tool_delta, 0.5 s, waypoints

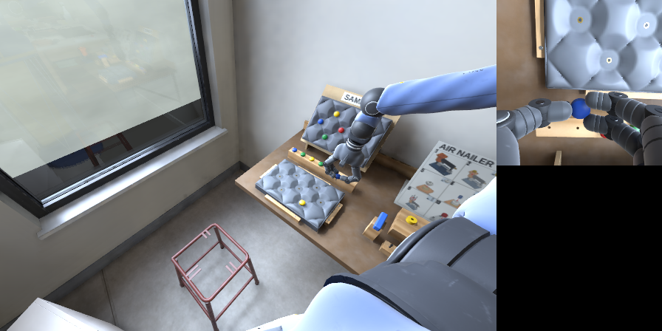R 388 670 604, -3 100 3, -72 -4 69, 14, tips 0 -20 158, 15 16 160, -15 16 160. Base. Head -25 44. Camera 765, 0 70 71, 100 0 0

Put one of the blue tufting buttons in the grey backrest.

R608496502500501500486t500506497i500494497m500494497 B500500500
